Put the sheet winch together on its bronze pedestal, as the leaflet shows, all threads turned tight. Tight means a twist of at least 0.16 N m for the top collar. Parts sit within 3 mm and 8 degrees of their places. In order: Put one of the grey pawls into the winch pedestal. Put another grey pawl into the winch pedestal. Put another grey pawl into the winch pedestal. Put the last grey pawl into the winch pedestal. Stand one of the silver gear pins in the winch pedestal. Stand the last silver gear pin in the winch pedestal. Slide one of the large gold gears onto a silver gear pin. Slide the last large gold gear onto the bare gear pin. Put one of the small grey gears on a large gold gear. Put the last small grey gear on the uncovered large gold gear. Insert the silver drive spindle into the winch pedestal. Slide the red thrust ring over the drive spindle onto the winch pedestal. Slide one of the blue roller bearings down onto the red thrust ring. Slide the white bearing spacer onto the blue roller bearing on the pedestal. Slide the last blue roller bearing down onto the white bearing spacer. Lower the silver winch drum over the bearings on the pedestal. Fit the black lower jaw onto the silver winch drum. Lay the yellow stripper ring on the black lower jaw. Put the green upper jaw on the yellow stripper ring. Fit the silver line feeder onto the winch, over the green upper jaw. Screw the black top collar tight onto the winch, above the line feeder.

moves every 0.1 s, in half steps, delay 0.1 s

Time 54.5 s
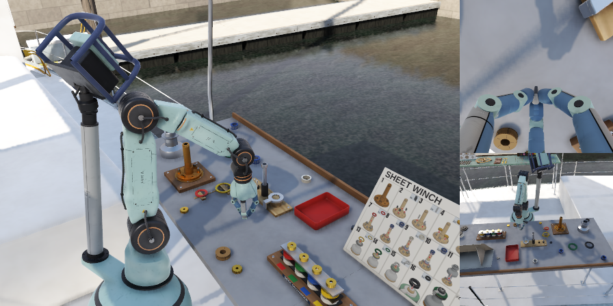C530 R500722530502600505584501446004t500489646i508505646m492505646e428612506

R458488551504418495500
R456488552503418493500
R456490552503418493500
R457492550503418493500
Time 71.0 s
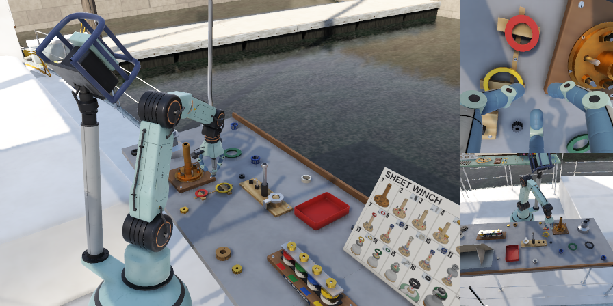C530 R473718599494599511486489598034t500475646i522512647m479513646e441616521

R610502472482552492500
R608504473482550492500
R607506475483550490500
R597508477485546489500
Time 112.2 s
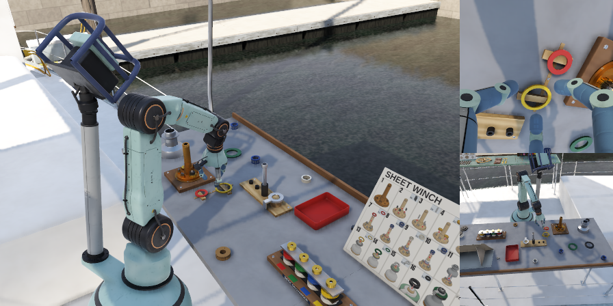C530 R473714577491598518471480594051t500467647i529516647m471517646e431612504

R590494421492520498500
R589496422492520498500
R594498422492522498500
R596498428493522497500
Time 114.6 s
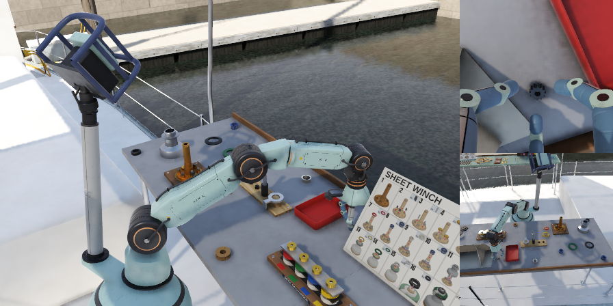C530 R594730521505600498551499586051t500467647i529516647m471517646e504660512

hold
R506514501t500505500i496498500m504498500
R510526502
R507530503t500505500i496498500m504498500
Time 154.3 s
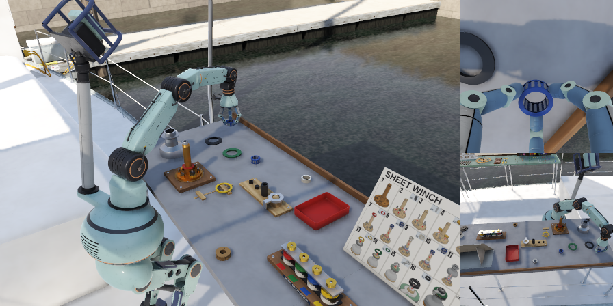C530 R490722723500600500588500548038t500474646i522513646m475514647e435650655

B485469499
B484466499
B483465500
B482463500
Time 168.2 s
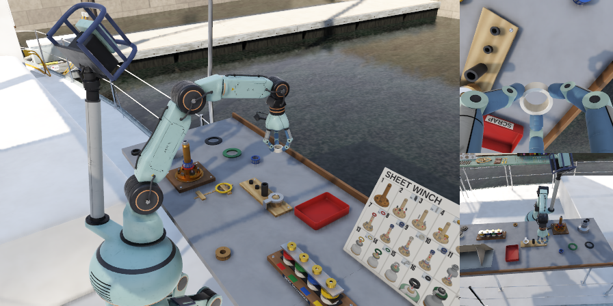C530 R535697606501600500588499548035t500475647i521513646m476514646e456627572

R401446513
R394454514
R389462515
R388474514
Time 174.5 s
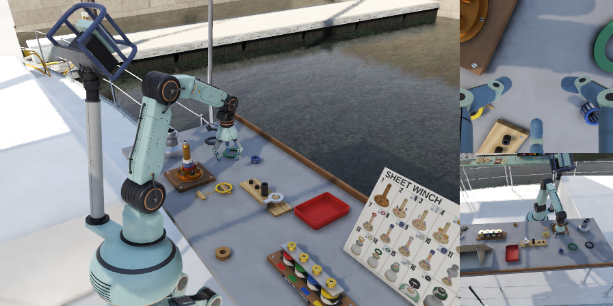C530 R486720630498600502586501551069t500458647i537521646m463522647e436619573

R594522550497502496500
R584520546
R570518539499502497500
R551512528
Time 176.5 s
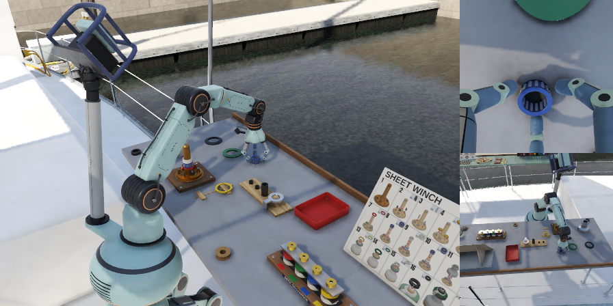C530 R517734647500600500588500548051t500467647i529517647m471517647e458638591

Rt500505500i495497500m504497500
R500500500t500505500i495497500m504498500
Rt500505500i495497500m504498500
Rt500500499i495497500m500500499
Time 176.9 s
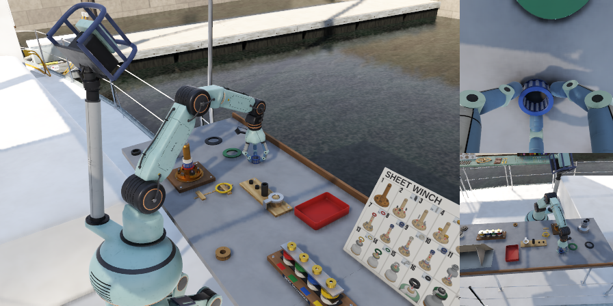C530 R517734647500600500588500548040t500472647i524514647m475515647e458638591

Rt500503499i496498499m504497499
Rt500508497i492495496m509494496
Rt500510497i491495495m511494496
Ri491495496
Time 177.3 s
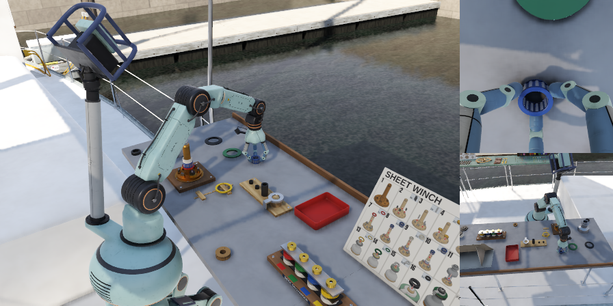C530 R517734647500600500588500548038t500473646i522513647m476514646e458638591

R500496500
R498478499
R493454497m511493496
R478426490
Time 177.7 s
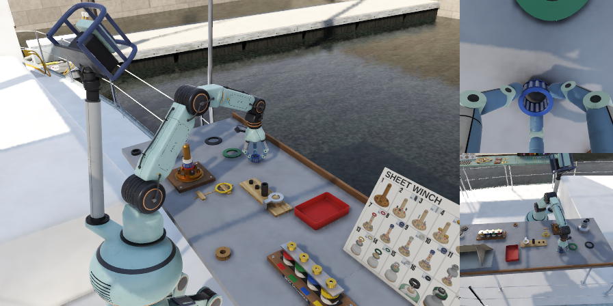C530 R517731647500600500588500548038t500473646i522513646m476514646e457638591

R463408485i491494496
R449398481t500509497i490494496m512492496
R444400478t500511496i488493495m513492495
R442402477i487493494m514491494
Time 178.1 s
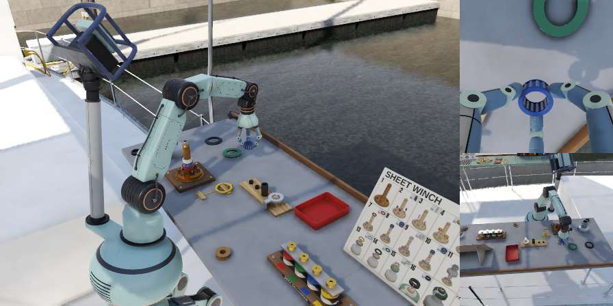C530 R510713644501600501588499548037t500473646i522513646m476514646e449629584

R439402476
R431408472
R423418471
R416436467
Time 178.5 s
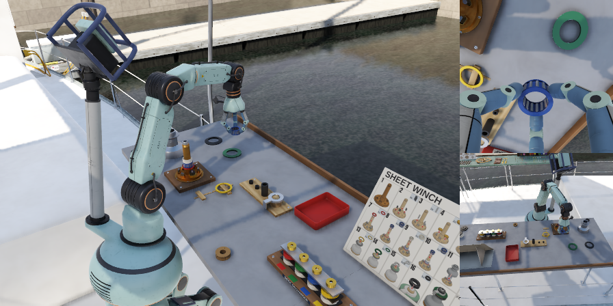C530 R494690638501600501588499548037t500473646i522513646m476514646e437619574

R406454465
R399480462
R393500459501500503500
R392510458
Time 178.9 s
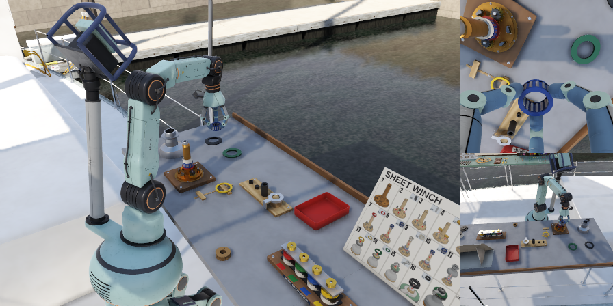C530 R473682630501600501588499548037t500473646i522513646m476514646e424613560

R392514458
R403516461
R418518468
R439514478
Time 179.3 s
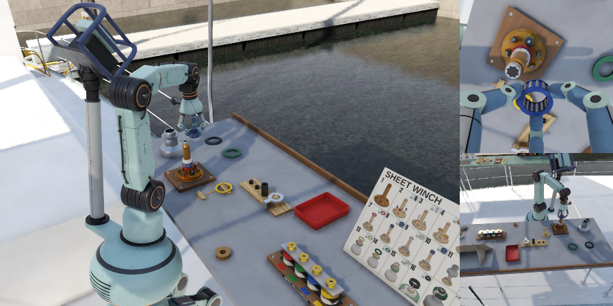C530 R451685622501600501588498548037t500473646i522513646m476514646e416611543

R458510485
R479506493i488493495
hold
hold
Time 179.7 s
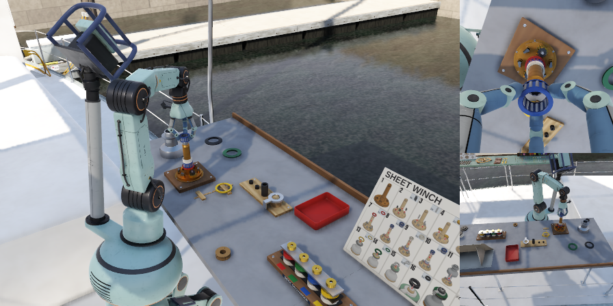C530 R443687619501600501588499548037t500473646i522513646m476514646e415611536

hold
hold
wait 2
R499514502498500499500
R498526504496500500500
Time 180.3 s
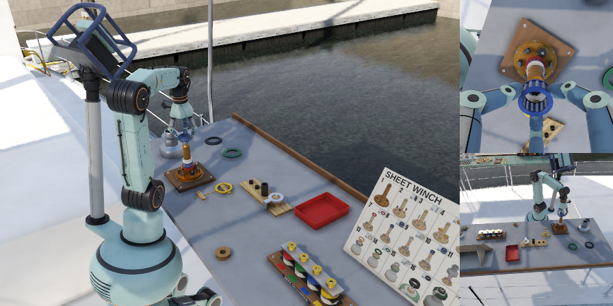C530 R443687619500600501588499548037t500473646i522513646m476514646e415611536

R501524503
R503518499
R502526496
R500538500
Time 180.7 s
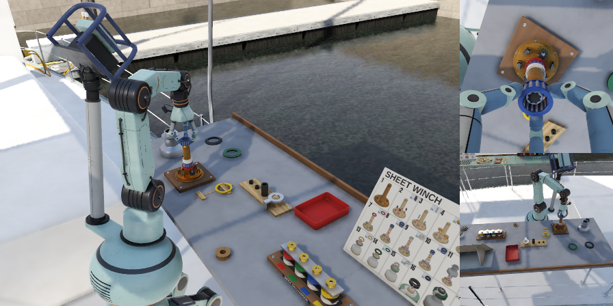C530 R443692619500600499588500548037t500473646i522513646m476514646e416611539

R499554502
R500566500
R500556500
R500540500
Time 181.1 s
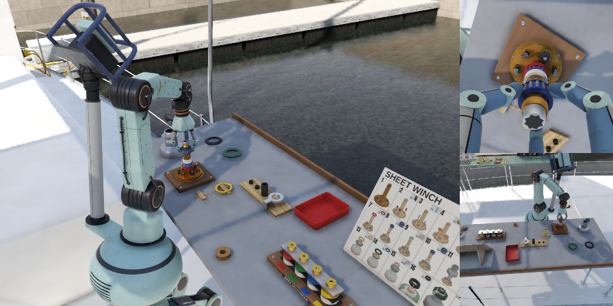C530 R443703619500600499588501548037t500473646i522513646m476514646e417611542

R500518500
R500504500i489492496m514490494
hold
hold
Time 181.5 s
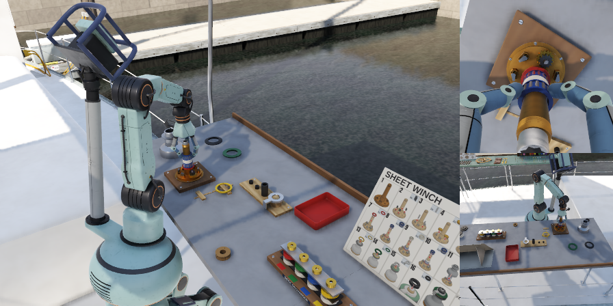C530 R443708619500600499588500548037t500473646i522513646m476514646e418611544

Rt500506498i494496498m507495497
Rt500501500i500501500m500500501
Rt500498500i502501500m498501500
Rt500496500i503502500m497502500
Rt500496499i504502499m496502499
Rt500497500i504502500
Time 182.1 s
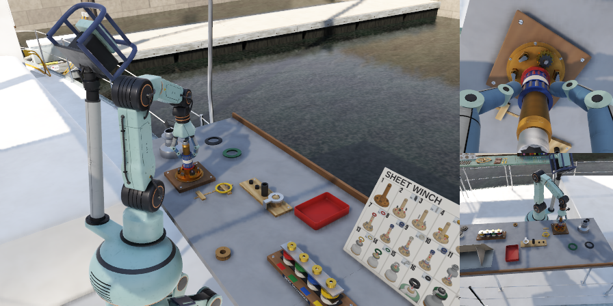C530 R443708619500600499588500548043t500470647i525514647m474515647e417611543

Ri503502500m499501500
hold
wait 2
R501484512t500488500i511506500m490506500
R501470527t500485500i514508500m487508500
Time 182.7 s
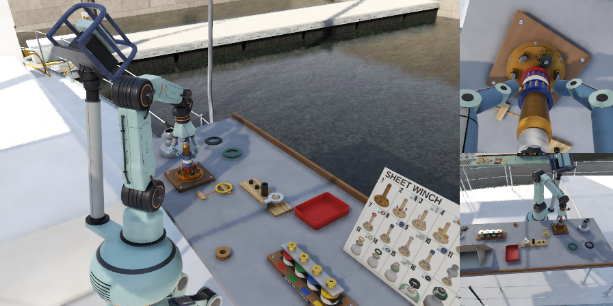C530 R443708619500600499588500548049t500467647i528516646m472516647e417611544

R502468558
R501470587m494503500
R494472608t500498500
R485478612
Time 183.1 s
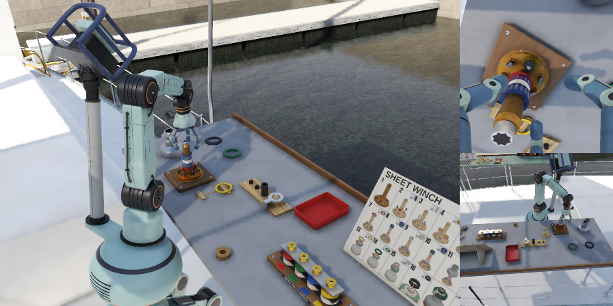C530 R444702628500600499588500548077t500453647i540523647m460523647e421612552

R471486614
R456496614
R440506605
R430512593
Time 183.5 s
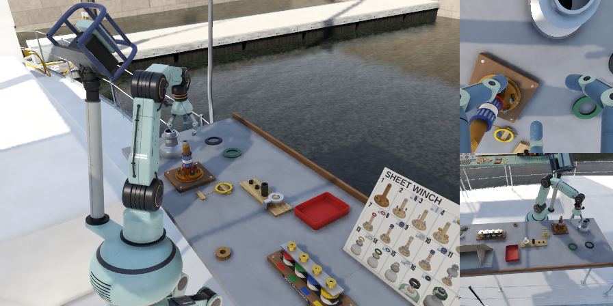C530 R438698656500600498588501548079t500452647i542524646m459524647e425616572

R428516579504500500500
R432518565
R448514544
R468510527
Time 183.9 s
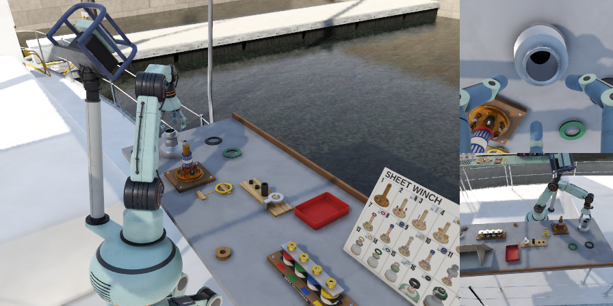C530 R425701672501600499588500548079t500452647i542524646m459524647e422623588

R485506513
R496502505
hold
hold
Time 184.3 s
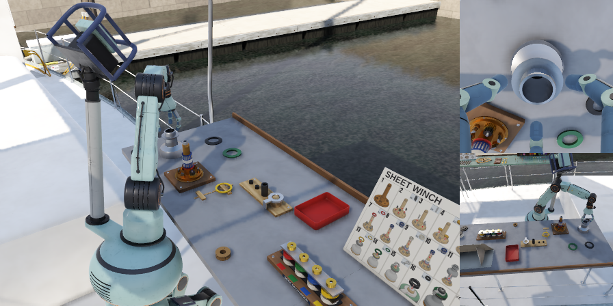C530 R418703678501600500588499548079t500452647i542524646m459524647e421624592

R501516503t500505500i496498500m504498500
R502530505501500503500
R502532505t500505500i496498500m504497500
R501526503
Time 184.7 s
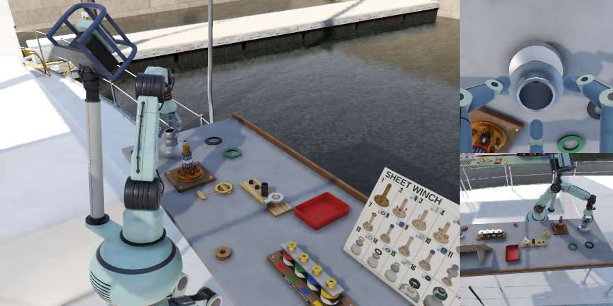C530 R418707679500600500588500548072t500456647i539522646m462522647e421625593

R500516500t500506499i493496499m507496499
Rt500503500i497498500m503499500
Rt500499500i499500500m500501500
hold
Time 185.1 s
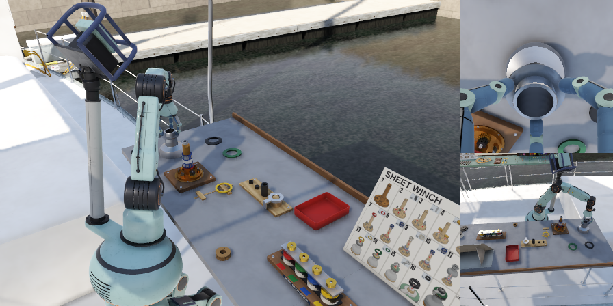C530 R419710679499600500588500548062t500461646i534520646m466519646e421626593

Rt500505500i496498500m504497500
R498502499498500499500t500505500i496498500m504497500
Rt500505500i496498500m504497500
Rt500505500i496498500m504498500
Rt500505500i497498500m504498500
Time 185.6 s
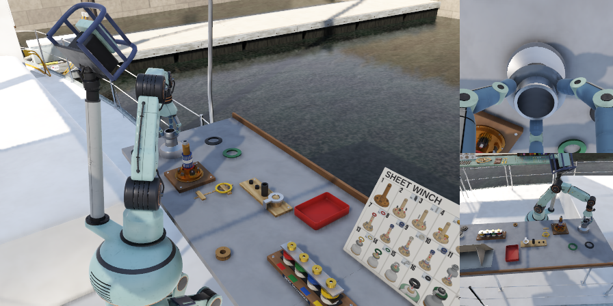C530 R418710678500600500588500548056t500464647i531518646m469518647e421626594

Rt500505500i497498500m504498500
R499500502t500499500i497498501m499500500
Rt500499500i500499501m499500500
Rt500516494i483490493m520489492
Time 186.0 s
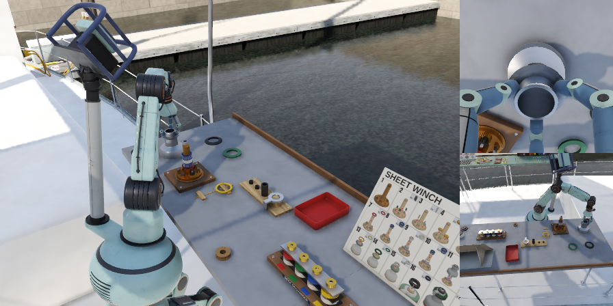C530 R418710678500600500588500548051t500467647i528517647m470517647e421626594

Rt500531486i467481480m537479479
Rt500540478i457475466m546474465
R501496498i458476467m544473466
R503474495t500537479i458476468
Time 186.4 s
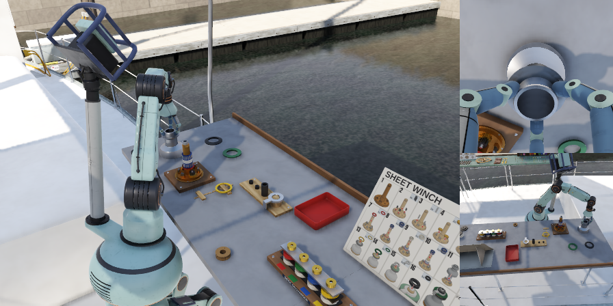C530 R418711679500600500588500548046t500469646i526515646m472517646e421626594

R509448486
R517424464501498498500
R526410439
R532404427
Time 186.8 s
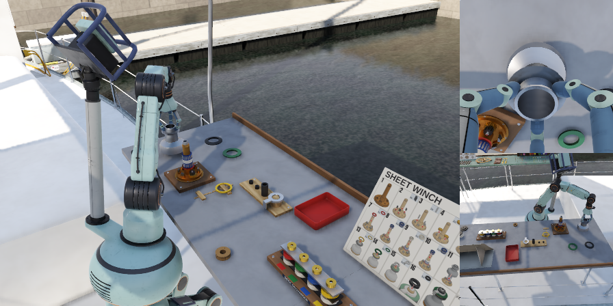C530 R420702675500600500588500548046t500470646i526515646m472517646e422623589

R535404421
R535408419
R537408416
R538410414
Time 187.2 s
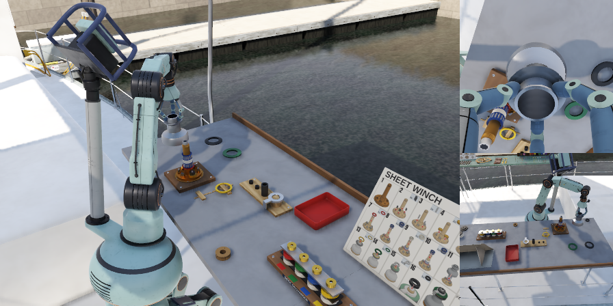C530 R427682659501600500587499549046t500470646i526515646m472517646e423615571

R537414416
R532430422
R529448428
R532466422
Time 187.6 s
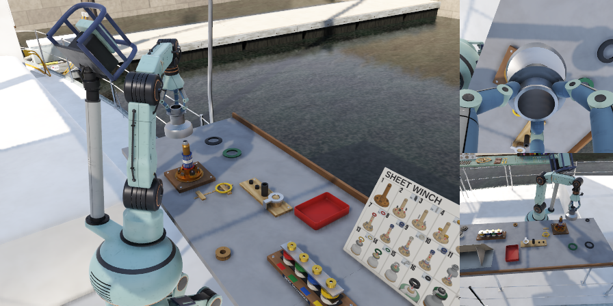C530 R435664641500600500587500549046t500470646i526515646m472517646e422612554

R534484419
R527504429499500502500
R521522446
R514546469
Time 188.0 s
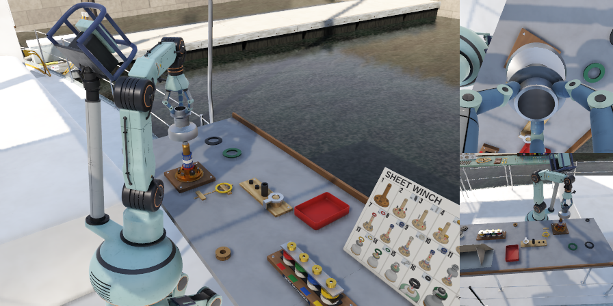C530 R441660625500600500587500548046t500470646i526515646m472517646e418611540

R506564487
R502572496
R500570500i458476468m543471466
R500556500
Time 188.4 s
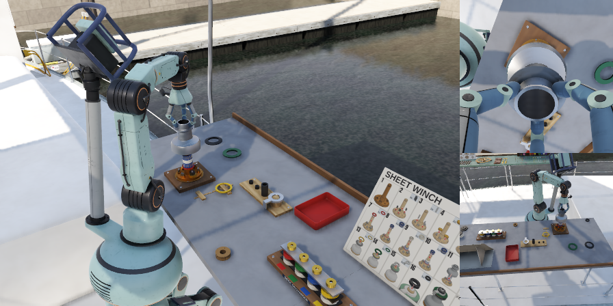C530 R444673619499600500587501549046t500470646i526515646m472517646e415611536

R500540500
R500516500
R500502500
hold
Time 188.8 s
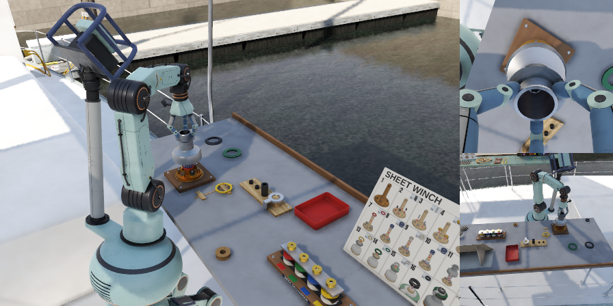C530 R444685619499600500587501549046t500470646i525516646m472517646e416611537

hold
hold
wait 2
R496502498499500497500
R494508499497500496500
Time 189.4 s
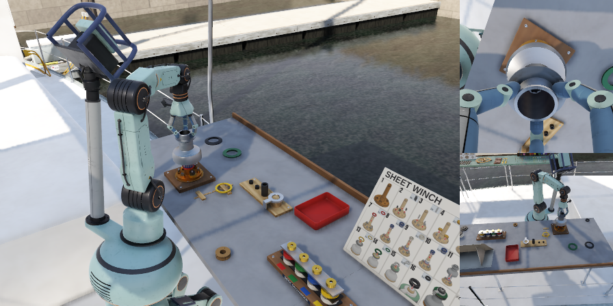C530 R444685619500600500587500549046t500470646i525516646m472517646e415611537

R496510500
R500512500
R501522498
R501536498
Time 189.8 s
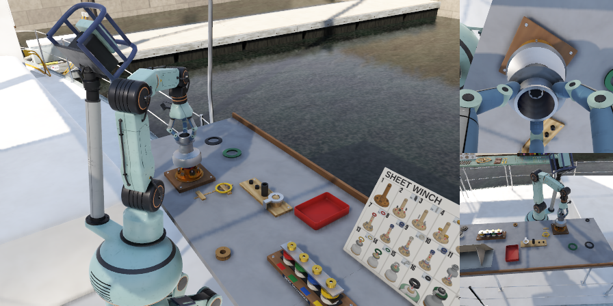C530 R443688619501600499587500549046t500470646i525516646m472517646e416611537

R500548500
R499552502
R500542500
R498526499
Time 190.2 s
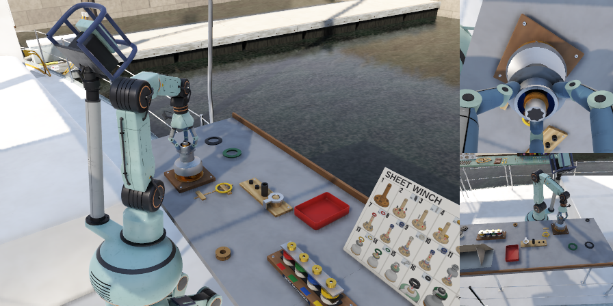C530 R443700619501600498587500549046t500470646i525516646m472517646e417611540

R498510499
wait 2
R500500500t500529486i467481479m536477477
Rt500510496i487493495m514491495
Rt500499500i501500500m499500500
Rt500497500i502501500m498501500
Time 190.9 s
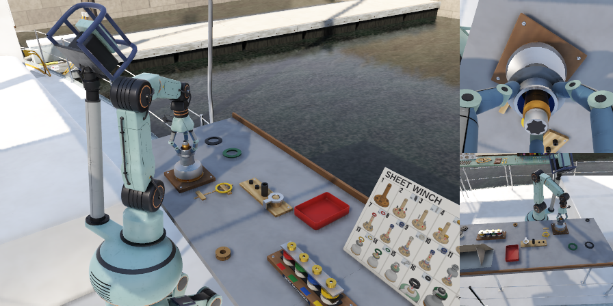C530 R443702619501600499587500549048t500469646i526516646m471517646e417611541

Rt500496500i503502500m497502500
hold
Rt500499500
Rt500499500i503501500
Rt500498500
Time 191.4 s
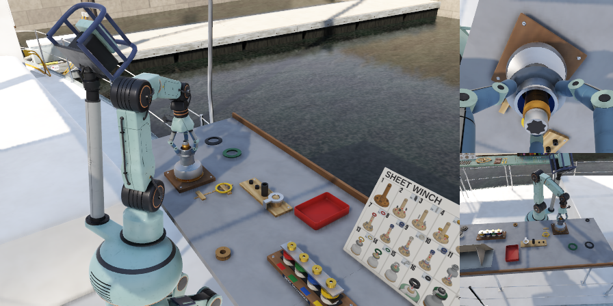C530 R443702619501600499587500549056t500465646i529518646m468519646e417611541

Rt500498501i503501501
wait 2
R503490512t500488500i511506500m489506500
R504480529500498500500t500477500i520511500m481511500
R509484557499496502500t500480500
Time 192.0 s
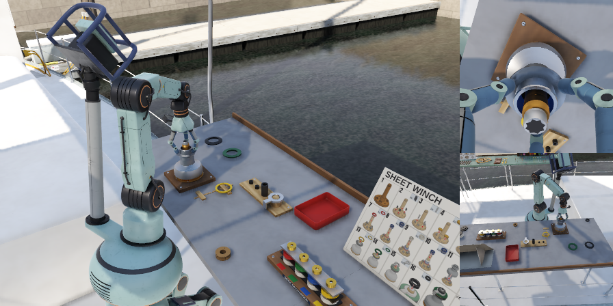C530 R443701620501600499587500549064t500460647i534520647m465521647e417611542

R513496586500492504500
R520506609499492506500m496502500
R523512617500492504500
R526520618501494503500m499500500
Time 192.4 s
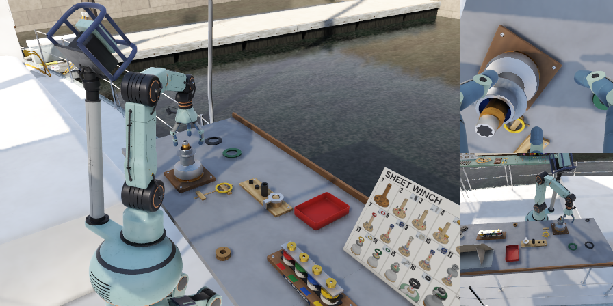C530 R446700637498600498585503553103t500440647i552530647m449530647e423612558

R529530613
R534544611
R539554606504502497500
R539558602504506497500
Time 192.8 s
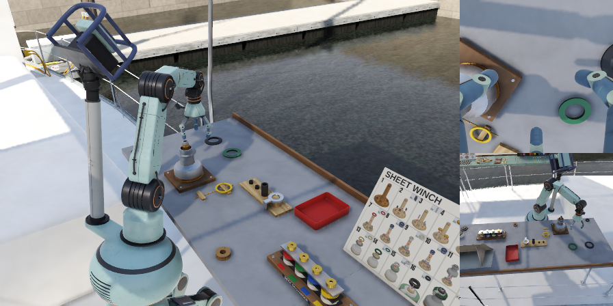C530 R452706662497600497584505555104t500440647i552530647m448530647e430621583

R539558602504506497500
R538558599504506497500
R538560599504506495500
R534556593
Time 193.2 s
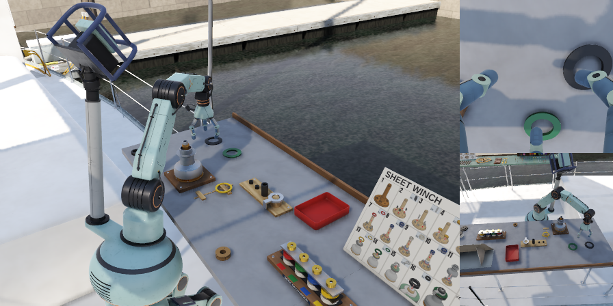C530 R461719684498600498586503551104t500440647i552530647m448530647e436637604

R529548580504504497500
R521534558
R514522537503502499500
R507510519
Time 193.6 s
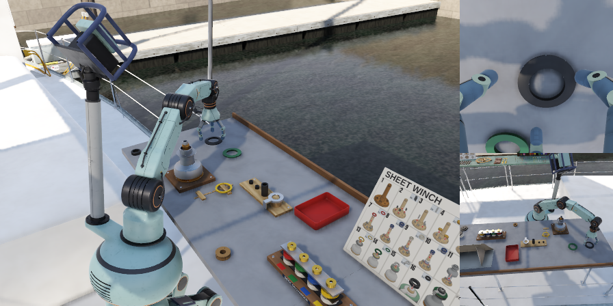C530 R466729700499600499587501549104t500440647i552530647m448530647e440656619

hold
hold
R500500500
R500502500
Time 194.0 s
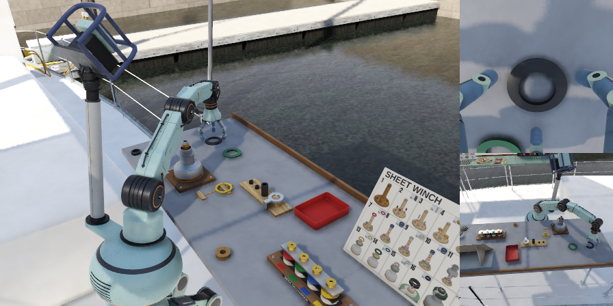C530 R468731703500600500587500549104t500440647i552530647m448530647e440660621

R501514503
R500522504501502498500
R500518504
hold
